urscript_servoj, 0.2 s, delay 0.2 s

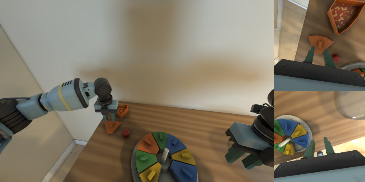R joints 120 63 -78 134 -74 101 83, 342 -258 170, 1 0 -100, -18 -98 0, 31. L joints 106 43 -81 99 86 -94 64, 511 221 69, 0 0 -100, 15 -99 0, 31. Torso joints 444. Base. Camera 181 14 479, 84 13 -53, 15 -99 0
servoj([2.0995, 1.1020, -1.3589, 2.3405, -1.2930, 1.7658, 1.4493]) # right
rq_move(184) # right
servoj([1.8457, 0.7530, -1.4224, 1.7356, 1.4979, -1.6488, 1.1220]) # left
rq_move(184) # left
set_torso([0.444])
set_base([0.000, 0.000, 0.0000])

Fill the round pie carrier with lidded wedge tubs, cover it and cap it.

servoj([2.0904, 1.2057, -1.3102, 2.1030, -1.3412, 1.8793, 0.9547]) # right
servoj([1.8451, 0.7546, -1.4227, 1.7360, 1.4982, -1.6495, 1.1124]) # left
